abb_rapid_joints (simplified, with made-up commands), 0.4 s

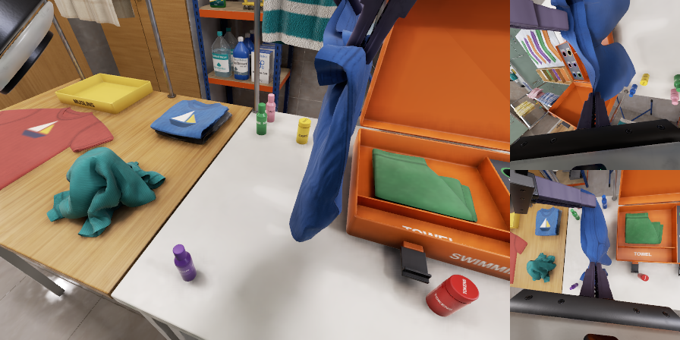R joints 155 34 -104 100 -51 94 96, 379 -127 1121, 36 5 -93, -49 -84 -23, 3. L joints 116 -15 -56 21 106 -91 19, 529 -173 1131, 1 -68 -73, 49 64 -59, 3. Torso joints 202. Base. Head -5 42. Camera 153 -7 1178, 74 -7 -67, -9 -100 0
T_ROB_R: MoveAbsJ [155.4,34.0,-103.6,99.9,-51.3,93.8,96.1], v10, fine, tool0;
T_ROB_R: g_MoveTo 3.1;
T_ROB_L: MoveAbsJ [115.7,-14.7,-56.3,20.7,105.8,-91.5,19.2], v10, fine, tool0;
T_ROB_L: g_MoveTo 3.1;
Set_torso [201.8];
Set_base [0.0,0.0,0.0];
Set_head [-5.0,42.1];

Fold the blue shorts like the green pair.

T_ROB_R: MoveAbsJ [154.0,39.6,-101.6,106.1,-53.2,94.6,97.9], v80, fine, tool0;
T_ROB_R: g_MoveTo 0.0;
T_ROB_L: MoveAbsJ [110.8,-11.5,-57.1,34.0,104.3,-86.4,26.5], v150, fine, tool0;
T_ROB_L: g_MoveTo 0.0;
Set_base [0.0,-0.1,0.0];
